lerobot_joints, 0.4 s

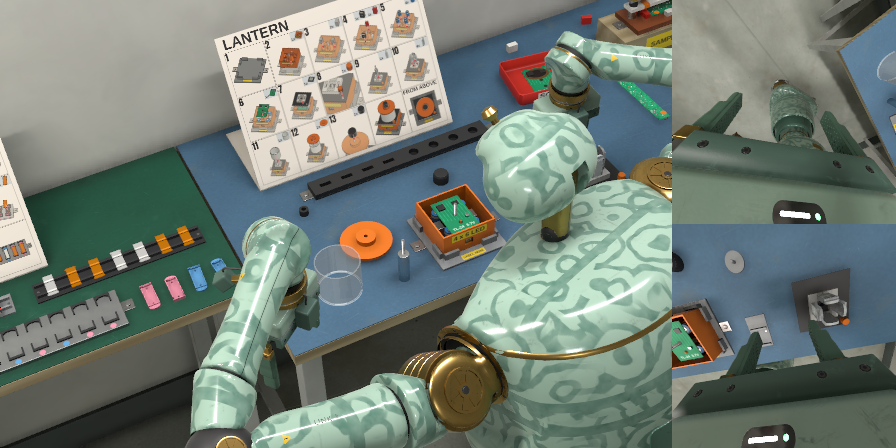R joints 108 87 -86 127 -127 116 20, 405 -396 112, 6 -2 -100, -32 -95 0, 65. L joints 150 74 -105 135 163 -126 125, 350 299 217, 0 0 -100, 32 -95 0, 110. Torso joints 204. Base. Camera -481 890 1471, 54 -46 -71, -69 -72 -7
{"right_j1.pos": 108.2, "right_j2.pos": 87.4, "right_j3.pos": -85.5, "right_j4.pos": 126.8, "right_j5.pos": -126.6, "right_j6.pos": 115.8, "right_j7.pos": 19.8, "right_grip.pos": 59, "left_j1.pos": 149.9, "left_j2.pos": 74.1, "left_j3.pos": -105.4, "left_j4.pos": 134.8, "left_j5.pos": 163.4, "left_j6.pos": -126.3, "left_j7.pos": 125.5, "left_grip.pos": 100, "t1.pos": 203.7, "forward.pos": 0.0, "left.pos": 0.0, "turn_left.pos": 0.0}

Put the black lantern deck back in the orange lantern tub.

{"right_j1.pos": 104.9, "right_j2.pos": 96.1, "right_j3.pos": -86.0, "right_j4.pos": 120.1, "right_j5.pos": -126.3, "right_j6.pos": 114.6, "right_j7.pos": 5.5, "right_grip.pos": 60, "left_j1.pos": 149.8, "left_j2.pos": 74.1, "left_j3.pos": -105.4, "left_j4.pos": 134.7, "left_j5.pos": 163.3, "left_j6.pos": -126.3, "left_j7.pos": 125.5, "left_grip.pos": 100, "t1.pos": 203.7, "forward.pos": 0.0, "left.pos": 0.0, "turn_left.pos": 0.0}
